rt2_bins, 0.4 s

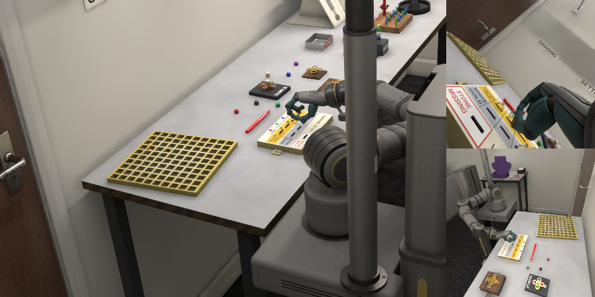R 337 -373 898, 56 11 -82, 80 18 57, 0, tips 15 33 90, 16 43 92, 6 37 59. Base. Camera -466 1201 1844, 48 -72 -50, -86 -49 -11

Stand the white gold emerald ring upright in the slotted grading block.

0 127 127 125 128 127 129 255 128 128 128 128 128 128 128 128 128 128 128 128
